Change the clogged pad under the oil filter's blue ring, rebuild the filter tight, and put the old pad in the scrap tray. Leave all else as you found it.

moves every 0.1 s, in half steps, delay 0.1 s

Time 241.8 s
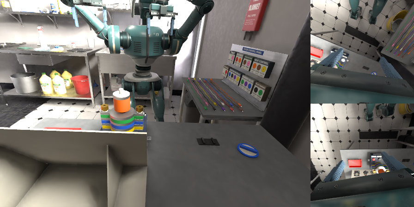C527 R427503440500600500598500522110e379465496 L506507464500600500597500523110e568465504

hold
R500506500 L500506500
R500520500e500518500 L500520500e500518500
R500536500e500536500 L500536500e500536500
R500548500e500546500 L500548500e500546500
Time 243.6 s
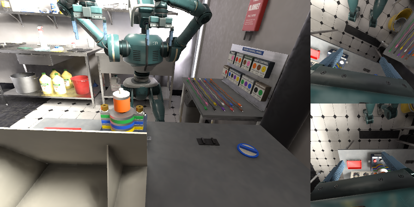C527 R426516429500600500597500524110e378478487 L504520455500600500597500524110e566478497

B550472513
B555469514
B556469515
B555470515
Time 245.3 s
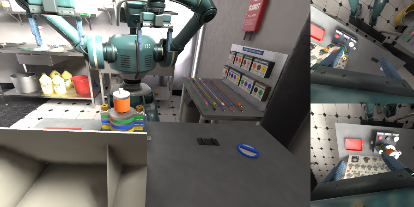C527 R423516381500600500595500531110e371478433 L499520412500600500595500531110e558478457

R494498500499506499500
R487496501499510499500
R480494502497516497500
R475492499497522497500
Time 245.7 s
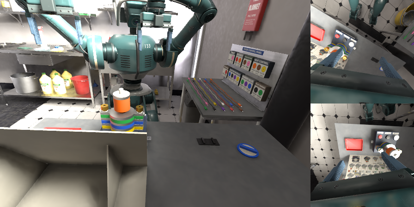C527 R421515381501600499597499526110e369478434 L499520412500600500595500531110e558478457

R469490502496528496500
R463490502495532494500e477508528
R457490504495538491500e472510532
R453490506496542490500e469514534
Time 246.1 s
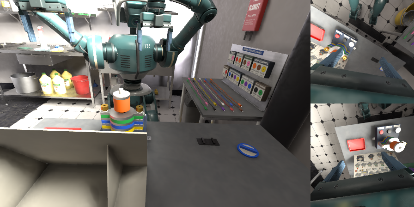C527 R413513381505600495600495501110e364480439 L499520412500600500595500531110e558478457

R450492506498546489500e466520534
R446496507498550486500e464526534
R446498510499554484500
R446502510501556483500
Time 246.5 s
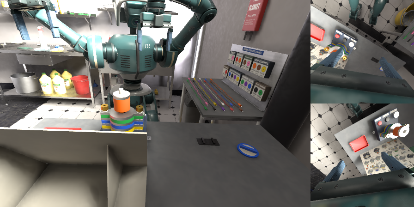C527 R403512382512599490595486471110e356486446 L499520412500600500595500531110e558478457

R447504511501558480500
R449510510504560477500
R454514510506560475500
R460518507509558475500
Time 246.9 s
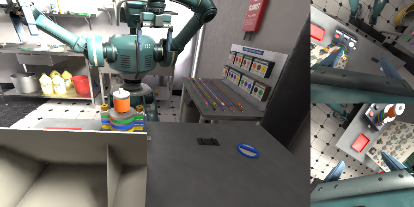C527 R391514385523596485567473431110e348496452 L499520412500600500595500531110e558478457

R466522507511560473500
R474526505514558471500e471560513
R484526501516554471500e476562504
R492528497519552471500e480562494
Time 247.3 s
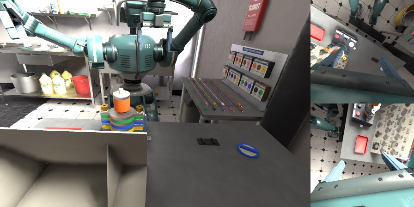C527 R386518386534592481532470410110e342508455 L499520412500600500595500531110e558478457

R503528494522550471500e483564488
R513526493525548471500e488560478
R521524491526544475500e494556467
R530526488529540478500e498552460
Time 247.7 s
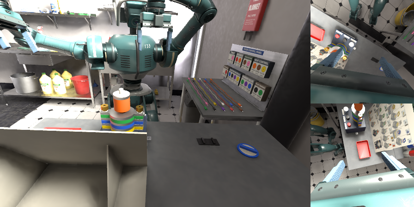C527 R387523384547587482492483402110e339521451 L499520412500600500595500531110e558478457

R541532488530532483500e501548458
R550538489530524488500e506538451
R558540492531518495500e512530445
R564536495528514501500e517522443
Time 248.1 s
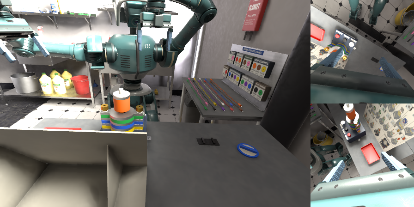C527 R397530382553584489471506405110e341529441 L499520412500600500595500531110e558478457

R564532498528512506500e523514440
R564528500524512511500e523502443 Le500496500
R561524503521512513500e526492448
R558518506518514519500e527484450 Le500500500
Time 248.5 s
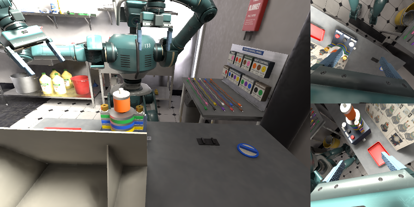C527 R411537382547588502460523411110e345530429 L499520412500600500595500531110e558477457

R554516507516514520500e528478454
R545512507512514522500e527472461
R538510508509514524500e527468464
R531506509506514524500e525464471
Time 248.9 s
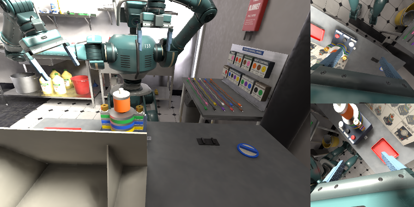C527 R420540384534594507449524417110e351525420 L499520412500600500595500531110e558478457

R525506509504516524500e522466477
R520504506501516521500e522464482
R514504506498516521500e520464486
R510502505498516521500e517468489
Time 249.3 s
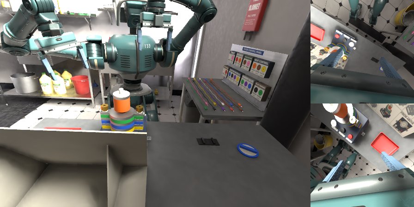C527 R425541385519598505437516424110e356517416 L499520412500600500595500531110e558478457

R506500503498514518500e517466492
R503500503498514516500
R500500503497512514500e511476498
R500500503497510511500
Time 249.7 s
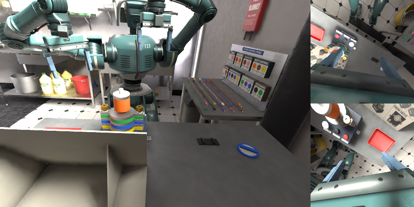C527 R426541386506600502428506431110e359511415 L499520412500600500595500531110e558478457

R500498500497508508500
R500500500497506506500e506486500
hold
hold
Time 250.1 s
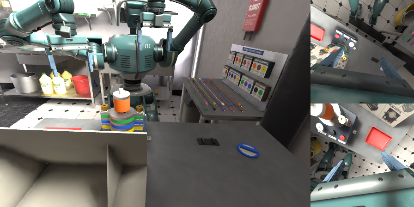C527 R426541386500600500424500435110e360509415 L499520412500600500595500531110e558477457

hold
R495510494501502501460 L496512484500500500460
R489520486501506501460 L491528467500500500460
R484534474500510500460 L485550446500502500460
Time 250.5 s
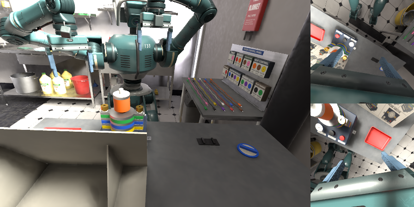C527 R426542386500600500423500436105e360510415 L499522410500600500595500531102e557479455

R480542470500512500460 L479564429500502500460
R482538473500510500460 L477572417500502500460
R488528481500508500460 L474576412500502500460
R493514490500504500461 L474578412499502501463e451542445
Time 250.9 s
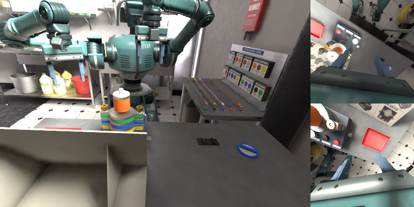C527 R422550380500600500419500442069e358513415 L495535395500600501595499530066e549487443

L474578412499502501500
L477574414
L478570422499502501500
L483554439
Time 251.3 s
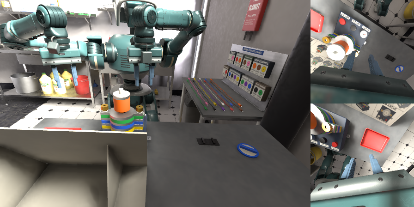C527 R422551379500600500418500443034e358514415 L490551377500600501596500529033e538497432

L488536459
L495516480
L499504493
hold
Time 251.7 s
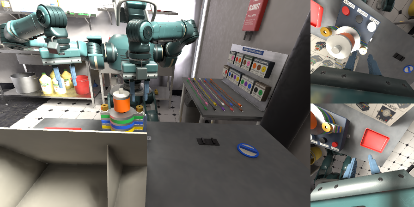C527 R422551379500600500418500443034e358514415 L488557370500600500596500528033e534502429

hold
hold
L500504500500476500500
L500510503501450499500
L501514504501432499500
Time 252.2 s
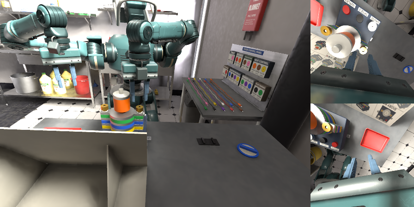C527 R422551379500600500418500443034e358514415 L488558370500600500592500538033e534502429

L501518504500430500500
L501524501500450500500e500494503
L501532501500474500500
L500534500
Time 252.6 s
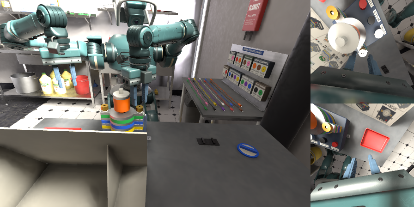C527 R422551379500600500418500443034e358513415 L488562370500600500569500572033e534501429

L500532500
L500520500
hold
hold
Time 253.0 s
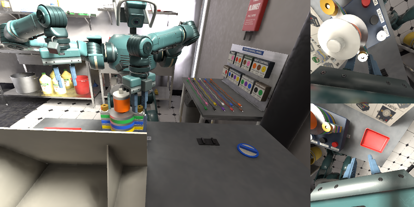C527 R422551379500600500418500443034e358514415 L488568370500600500568500573033e534503429

hold
L500500500500488500466
L500500500500470500500
L500500500500434500500
L499498499500398500500
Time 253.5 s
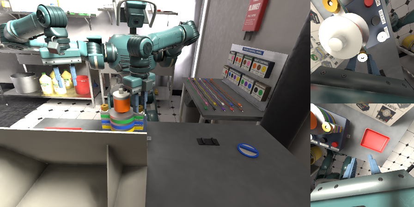C527 R422551379500600500418500443034e358514415 L488568370500600500550500587026e534502429

L499498499500378500500e483480508
L499498499500374500500
L497498497500376500500
L497498497500376500500
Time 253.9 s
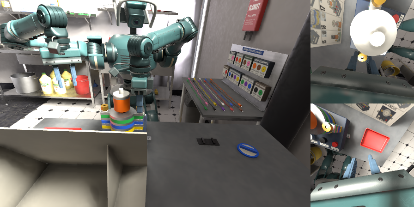C527 R422551379500600500418500443034e358514415 L489568371500600500475500597025e531498431

L497498497500376500500e489490502
L497498497500376500500e499500499
L499498496500376500500
L499498496500382500500e500502500
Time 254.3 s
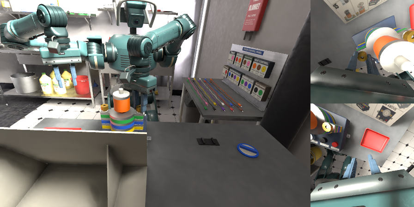C527 R422551379500600500418500443034e358514415 L488567371500600500409500542025e530497431

L499498496499424501500
L499500496499468501500
hold
hold
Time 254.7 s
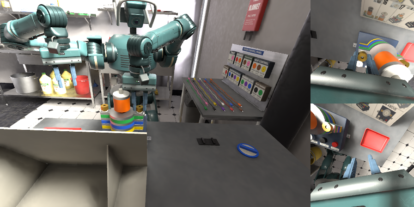C527 R422551379500600500418500443034e358514415 L488567371500600501400500498025e530497431

L499500496499502501510
L499500496499502501508
hold
hold
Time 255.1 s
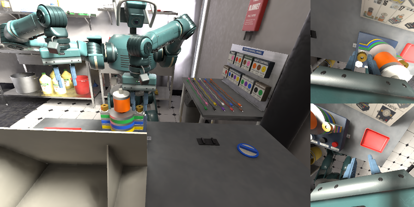C527 R422551379500600500418500443034e358514415 L488568370500600500400500498033e530497431

L503498497
L509498486
L515500475
L523502475
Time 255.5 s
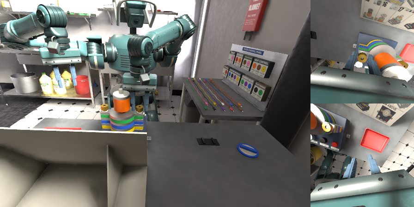C527 R422551379500600500418500443034e358514415 L489567369500600500400500499034e530499430

L533502483
L543500496
L545500513
L527500529
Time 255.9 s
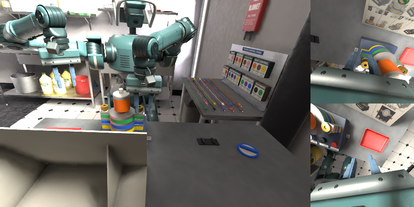C527 R422551379500600501418500443034e358514415 L495567365499600499400499498034e533499430

L510502543503502497500
L496502545
L487502542
L476502530
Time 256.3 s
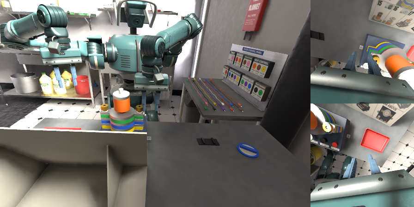C527 R422551379500600500418500443034e358514415 L498567372501600499400501498033e538494434

L465502522
L455502507
L455502490
L473502471
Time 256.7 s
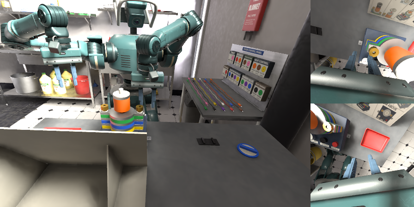C527 R422551380500600500418500443034e358514415 L492567376501600501400501499033e535494433

L490502460
L503502459
L507502463
L519500471
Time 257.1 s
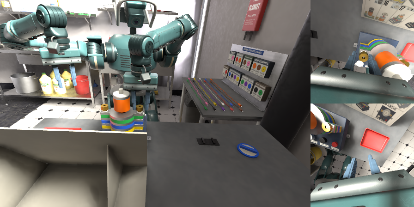C527 R421551379500600500418500443034e358514415 L489567369500600500400500499034e530499430

L532500481
L541500494
L544500511
L527500529
